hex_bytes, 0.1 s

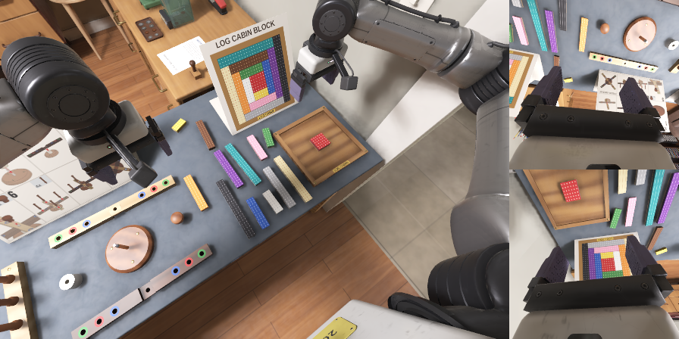R 147 416 426, 0 100 0, -83 0 -55, 94. L -210 354 184, 0 100 0, -83 0 -55, 94. Base. Head -33 65. Camera 688, 0 91 42, 100 0 0

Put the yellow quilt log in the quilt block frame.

80080080080080080000080080080080080080000080E8E6877800800
